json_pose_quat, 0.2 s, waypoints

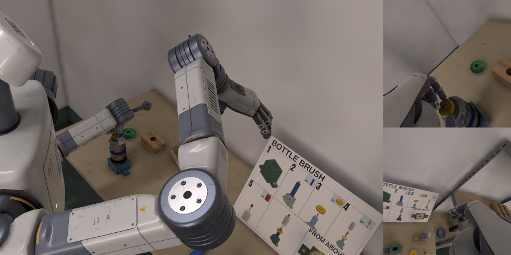R 517 59 1412, 0 0 -100, 100 0 0, 96, tips 15 -12 123, 21 106 124, 4 106 125, -13 107 122, -28 104 102. L 230 576 946, 2 0 -100, 40 -92 0, 19, tips 17 -23 107, 17 -70 108, 6 -44 74, -10 -40 66, -21 -39 60. Base. Camera 299 -742 2116, 11 75 -65, 99 -12 3
{"right": {"position": [0.517, 0.059, 1.412], "rotation": [0.000, 0.707, 0.707, 0.000], "gripper": 0.096, "thumb": [0.015, -0.012, 0.123], "index": [0.021, 0.106, 0.124], "middle": [0.004, 0.106, 0.125], "ring": [-0.013, 0.107, 0.122], "little": [-0.028, 0.104, 0.102]}, "left": {"position": [0.230, 0.576, 0.946], "rotation": [0.000, -0.979, -0.203, -0.009], "gripper": 0.019, "thumb": [0.017, -0.023, 0.107], "index": [0.017, -0.070, 0.108], "middle": [0.006, -0.044, 0.074], "ring": [-0.010, -0.040, 0.066], "little": [-0.021, -0.039, 0.060]}, "base": [0.000, 0.000, 0.000]}

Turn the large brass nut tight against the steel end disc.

{"right": {"position": [0.518, 0.059, 1.412]}, "left": {"position": [0.232, 0.575, 0.946], "rotation": [0.002, -0.903, -0.430, -0.003], "index": [0.016, -0.070, 0.108], "middle": [0.007, -0.044, 0.073]}}
